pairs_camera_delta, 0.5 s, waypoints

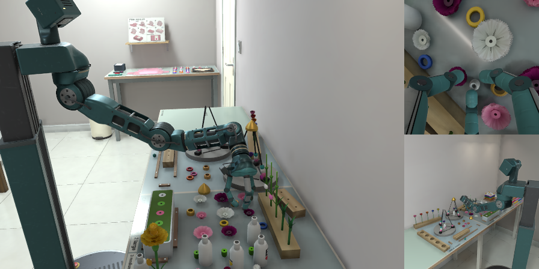R 135 227 1027, 3 100 1, -24 -1 97, 27, tips 0 -22 153, 19 11 152, -19 11 152. Base. Camera 620, -3 -93 -36

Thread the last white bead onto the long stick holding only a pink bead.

position x=-16 y=+5 z=-5 rotation rx=+11.2 ry=+9.3 rz=+2.5 grip=+1 thumb thumb_x=+0 thumb_y=+0 thumb_z=+0 index index_x=+0 index_y=+0 index_z=+0 middle middle_x=+0 middle_y=+0 middle_z=+0 | base forward=+0 left=+0 turn_left=+0.0
